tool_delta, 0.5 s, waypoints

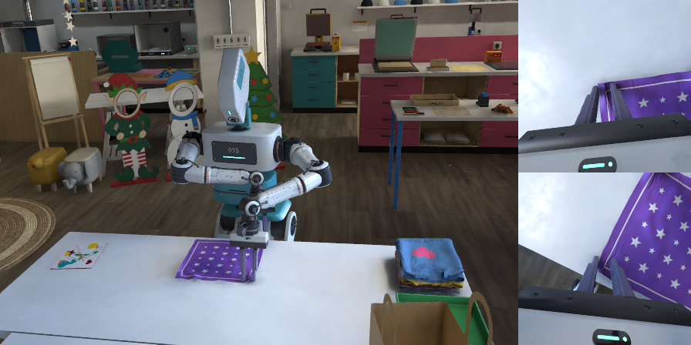R -33 949 1713, 3 95 -31, -98 -3 -17, 27. L -77 950 1463, -6 98 -17, -99 -3 17, 26. Base. Camera 1725, -1 35 94, 100 4 0

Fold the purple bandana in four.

R500506502500500500490 L501506502500500500491 B500500500
